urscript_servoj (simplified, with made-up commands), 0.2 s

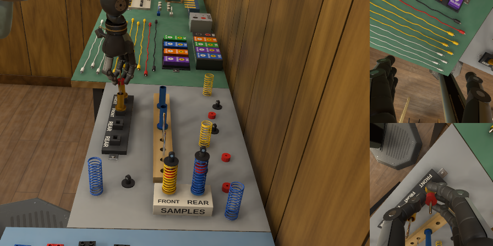R joints 98 18 -107 122 -72 -4 163, 392 -37 913, 5 3 -100, 87 49 6, 15, tips 0 -18 145, 23 0 144, 0 14 146, -23 5 146. L joints 140 49 -130 123 -74 26 -114, 445 276 1079, 0 0 -100, 0 -100 0, 126, tips 0 76 145, 23 -74 147, 0 -74 147, -23 -74 147. Torso joints 749. Base. Camera 153 -1054 1451, 35 76 -55, 93 -37 8
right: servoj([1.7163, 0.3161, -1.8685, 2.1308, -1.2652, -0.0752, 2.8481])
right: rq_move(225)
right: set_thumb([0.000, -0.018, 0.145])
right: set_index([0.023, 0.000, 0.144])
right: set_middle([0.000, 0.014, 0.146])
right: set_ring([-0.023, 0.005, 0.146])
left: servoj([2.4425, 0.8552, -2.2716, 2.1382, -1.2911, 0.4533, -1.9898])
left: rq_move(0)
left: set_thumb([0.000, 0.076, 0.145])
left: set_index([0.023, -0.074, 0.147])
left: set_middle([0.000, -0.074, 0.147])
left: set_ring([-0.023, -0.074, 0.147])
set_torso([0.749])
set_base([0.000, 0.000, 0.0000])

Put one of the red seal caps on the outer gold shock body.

right: servoj([1.7132, 0.3179, -1.8709, 2.1306, -1.2629, -0.0767, 2.8451])
right: rq_move(227)
right: set_thumb([0.000, -0.019, 0.145])
right: set_middle([0.000, 0.015, 0.146])
right: set_ring([-0.023, 0.006, 0.146])
set_base([0.000, 0.000, 0.0001])
